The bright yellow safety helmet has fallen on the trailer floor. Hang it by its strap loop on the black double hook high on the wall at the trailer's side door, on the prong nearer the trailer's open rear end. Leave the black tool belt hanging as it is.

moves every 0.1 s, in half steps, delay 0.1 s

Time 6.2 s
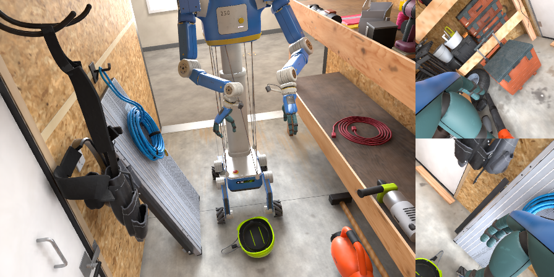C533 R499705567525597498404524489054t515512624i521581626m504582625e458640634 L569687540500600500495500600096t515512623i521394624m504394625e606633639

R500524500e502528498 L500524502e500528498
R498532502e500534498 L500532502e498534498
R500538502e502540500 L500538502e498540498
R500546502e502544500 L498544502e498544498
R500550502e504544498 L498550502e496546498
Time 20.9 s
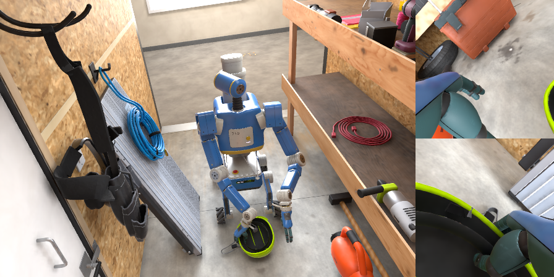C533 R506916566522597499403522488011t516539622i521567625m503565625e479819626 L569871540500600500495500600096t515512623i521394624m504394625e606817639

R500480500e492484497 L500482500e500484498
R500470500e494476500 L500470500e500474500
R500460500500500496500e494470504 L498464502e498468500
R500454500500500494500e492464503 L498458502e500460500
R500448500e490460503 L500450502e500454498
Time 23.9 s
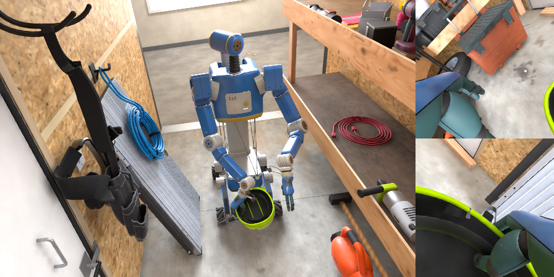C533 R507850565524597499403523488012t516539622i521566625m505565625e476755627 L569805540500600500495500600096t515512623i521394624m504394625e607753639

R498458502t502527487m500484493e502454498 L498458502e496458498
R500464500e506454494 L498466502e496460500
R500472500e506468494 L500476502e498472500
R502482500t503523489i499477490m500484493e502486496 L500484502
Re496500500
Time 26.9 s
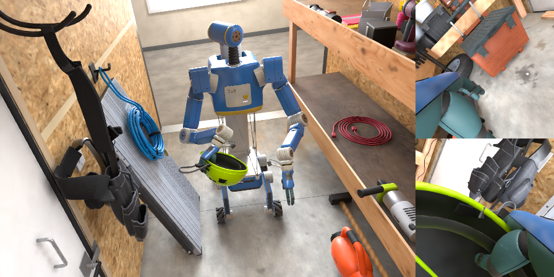C533 R467750554486595471415474455005t514541622i516562623m503561624e440744633 L569796540500600500495500600096t515512623i521394624m504394625e606742639

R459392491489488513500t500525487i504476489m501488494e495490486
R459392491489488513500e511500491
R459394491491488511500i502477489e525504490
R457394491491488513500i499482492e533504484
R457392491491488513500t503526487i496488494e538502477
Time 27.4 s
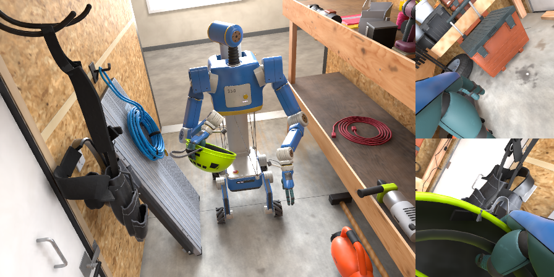C533 R455723550478589460425459449005t512540622i525559623m503562624e441743630 L569796540500600500495500600096t515512623i521394624m504394625e606742639

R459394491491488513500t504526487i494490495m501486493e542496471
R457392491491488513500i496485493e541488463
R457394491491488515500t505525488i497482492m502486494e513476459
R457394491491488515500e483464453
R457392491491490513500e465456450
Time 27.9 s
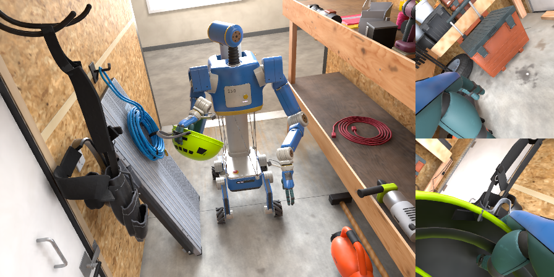C533 R444697547472582450437445445005t511541622i522561624m502562624e449741622 L569796540500600500495500600096t515512623i521394624m504394625e606742639

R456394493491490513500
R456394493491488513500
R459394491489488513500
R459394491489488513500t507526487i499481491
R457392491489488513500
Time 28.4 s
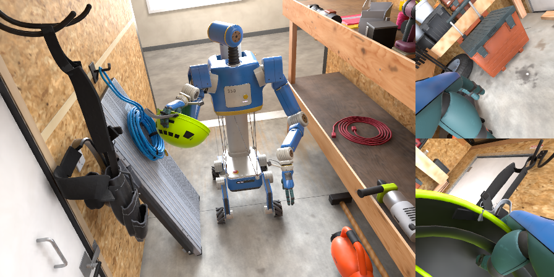C533 R432670543467573440450433445005t511540622i521560624m503561624e440727611 L569796540500600500495500600096t515512623i521394624m504394625e606742639

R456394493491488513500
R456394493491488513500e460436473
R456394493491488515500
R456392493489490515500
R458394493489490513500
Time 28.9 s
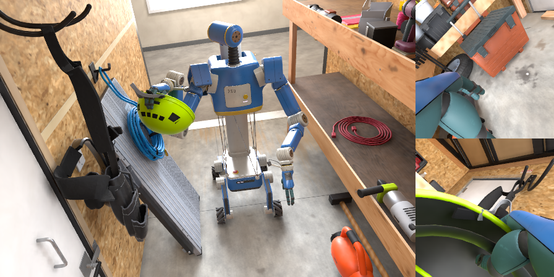C533 R420643539466563430466422447005t512540622i522560623m503561624e431711603 L569796540500600500495500600096t515512623i521394624m504394625e606743639

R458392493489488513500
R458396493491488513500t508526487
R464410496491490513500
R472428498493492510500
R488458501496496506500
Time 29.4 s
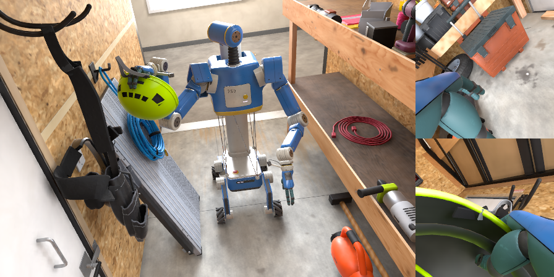C533 R408617536466552422481415452005t513540622i522560623m503561624e424693599 L569796540500600500495500600096t515512623i521394624m504394625e606742639

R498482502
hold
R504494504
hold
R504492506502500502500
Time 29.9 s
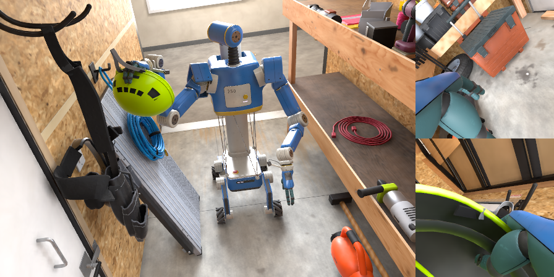C533 R406613535466549420484413453005t513540622i522560623m503560624e423690599 L569796540500600500495500600096t515512623i521394624m504394625e606742639

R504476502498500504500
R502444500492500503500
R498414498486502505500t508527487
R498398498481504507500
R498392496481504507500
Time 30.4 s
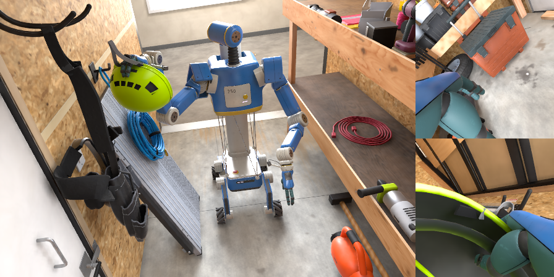C533 R405603535464544418486410458005t514540622i522560623m503560624e423684598 L569796540500600500495500600096t515512623i521394624m504394625e606742639

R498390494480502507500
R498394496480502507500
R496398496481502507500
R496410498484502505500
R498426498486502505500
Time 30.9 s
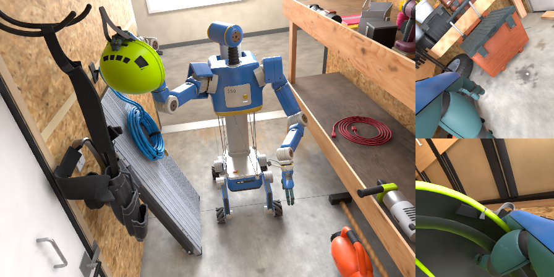C533 R403576532460527413491404474005t514540623i522560623m503560624e426666596 L569796540500600500495500600096t515512623i521394624m504394625e606742639

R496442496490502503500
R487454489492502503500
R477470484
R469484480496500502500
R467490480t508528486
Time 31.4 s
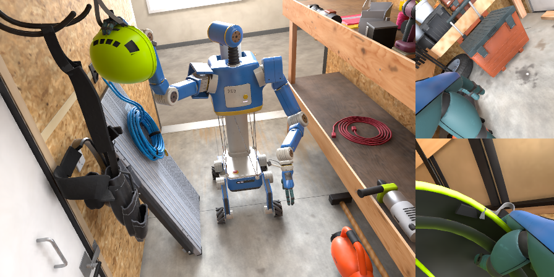C533 R400563528458519411493402482005t514540623i522560623m503560624e427656596 L569796540500600500495500600096t515512623i521394624m504394625e606742639

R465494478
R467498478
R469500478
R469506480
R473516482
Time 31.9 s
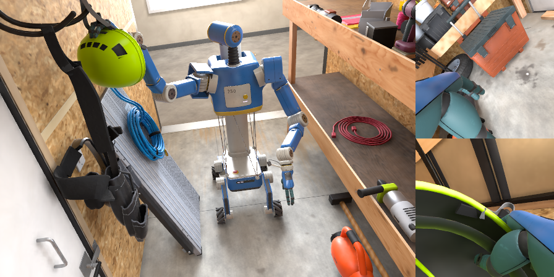C533 R390563521458518411493402483005t514540623i522560623m503560624e426653598 L569796540500600500495500600096t515512623i521394624m504394625e606742639

R475524484
R477528484
R477528486
R479528487
R481526489
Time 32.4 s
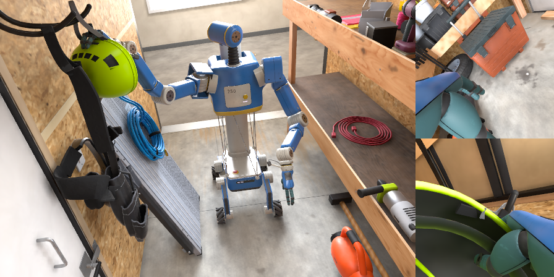C533 R382571515458518411493402483005t514540623i522560623m503560624e423657599 L569796540500600500495500600096t515512623i521394624m504394625e606742639

R481526489
R481524489
R483520491
R490512495
R498502500
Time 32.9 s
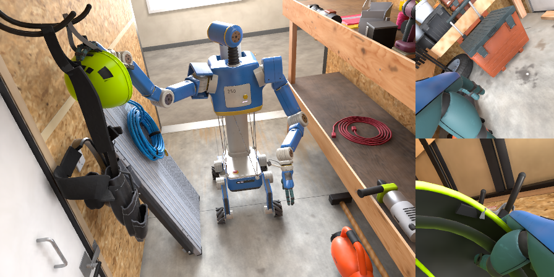C533 R376579511458518411493402483005t514540623i522560623m503560624e421661600 L569796540500600500495500600096t515512623i521394624m504394625e606742639

hold
Rt509528486
hold
hold
R506492506
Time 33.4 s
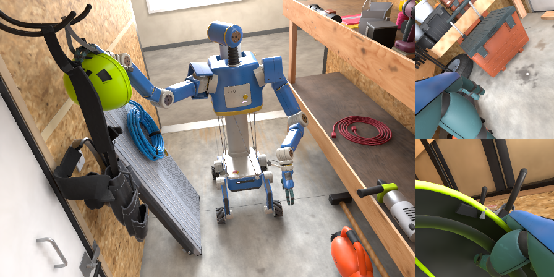C533 R375580510458518411493402484005t515540623i522560623m503560624e420661600 L569796540500600500495500600096t515512623i521394624m504394625e606742639

R507492509
R507492511
R507494509
hold
hold
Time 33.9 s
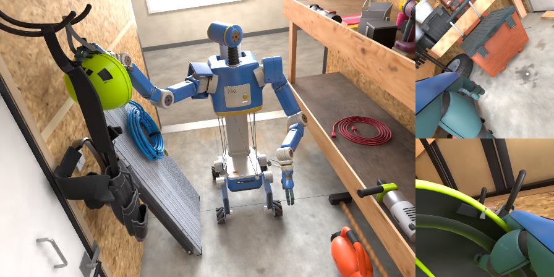C533 R376580511458518411493402484005t515540623i522560623m503560624e420662600 L569796540500600500495500600096t515512623i521394624m504394625e606742639

hold
hold
R504496506
R504498506
R504500504
R504500504
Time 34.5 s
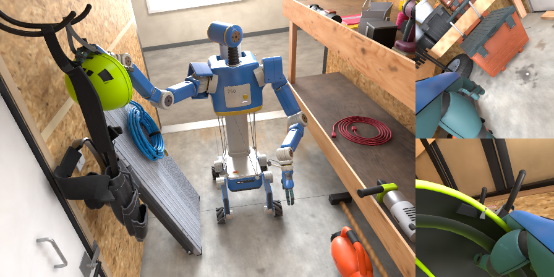C533 R376581511458518411493402483005t515539623i522560623m503560624e420663600 L569796540500600500495500600096t515512623i521394624m504394625e606742639

R506500506
R506500506
R504500506
R504500504
R504502504
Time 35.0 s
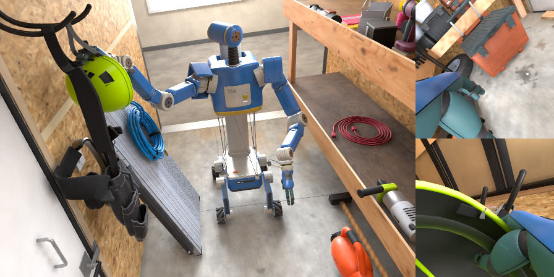C533 R376583511458518411493402484005t515540623i522560623m503560624e420665600 L569796540500600500495500600096t515512623i521394624m504394625e606742639

R504494504
hold
R500494502
hold
hold
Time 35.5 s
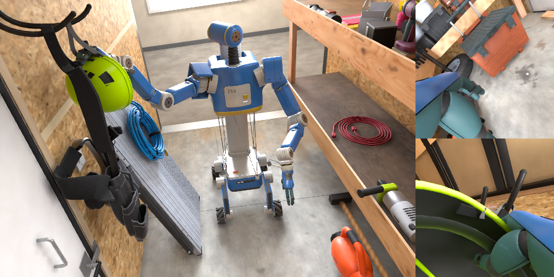C533 R376583511458518411493402483005t515540623i522560623m503560624e420665600 L569796540500600500495500600096t515512623i521394624m504394625e606742639

hold
Rt507520491i498486494m501491495
R502496504498500500500t502506498i499496499m500497499
Rt500499500i500501500m500501500
R502496504498498500500t500497500i501503500m500503500
R502496504t500494500i501505500m500505500
R502496506498500502500t501476501i500522501m500519500
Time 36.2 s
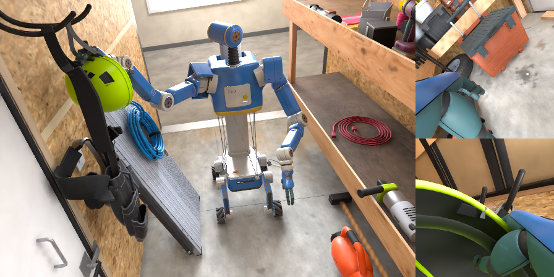C533 R375583511459517410494401485011t514537623i522563624m503563624e419665600 L569796540500600500495500600096t515512623i521394624m504394625e606742639

R504496506498500502500t501474501i500528501m500518501
R504494506t501482501i499528500
R501492508496498502500t500494500i499521498
R499492510494496502500i499515497m501501500
R499496510492496503500
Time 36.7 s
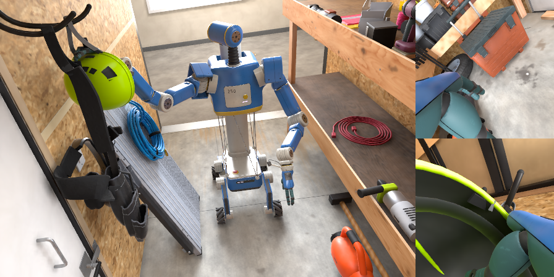C533 R375583511459514410495401487060t515512624i522593625m503581625e418667600 L569796540500600500495500600096t515512623i521394624m504394625e606742639

R497496512490494503500i499505498
R497496514488494505500i499503499
R495496516488494505500i499502499
R495498514486492505500i499501500
R495498516486492505500i499501500
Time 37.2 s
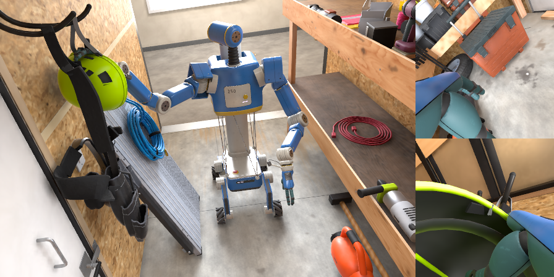C533 R374584513464505407500400494058t515513624i521591625m504581625e415670603 L569796540500600500495500600096t515512623i521394624m504394625e606742639

R500498524i499502500
R508498535
R516496553i499504499
R519492571
R522488582i500506499
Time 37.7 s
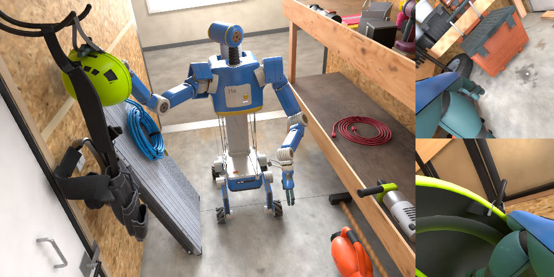C533 R376583520465504406500400496056t515513624i520586625m504582625e412673605 L569796540500600501495499600096t515512623i521394624m504394625e606742639

R527486580
R531488570i501502500
R532492566i501495500
R529496570i501491500
R525496572e498522506
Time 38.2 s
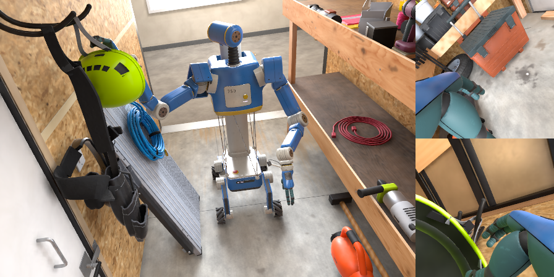C533 R382580539466500406501400499057t515513624i521588625m504581625e409681608 L569796540500600500495500600096t515512623i521394624m504394625e606742639

R525496572e498518506
R527496570
R526496564
R520496554
R512496531
